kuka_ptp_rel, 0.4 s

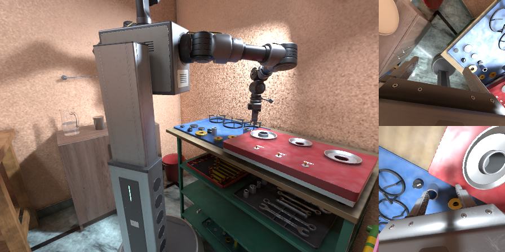R joints 79 63 -99 96 -72 -7 22, 456 -478 125, 0 -1 -100, -98 -19 1, 65. L joints 121 17 -118 83 -75 31 153, 584 187 392, 0 0 -100, 0 -100 0, 110. Torso joints 882. Base. Camera -677 -492 436, 89 36 -30, 37 -93 -2

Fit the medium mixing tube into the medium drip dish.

R: PTP_REL {A1 -1.86, A2 -5.94, A3 0.38, A4 -4.49, A5 1.07, A6 -0.60, A7 1.42}
L: PTP_REL {A1 0.06, A2 -0.02, A3 0.10, A4 0.19, A5 -0.03, A6 -0.05, A7 0.20}
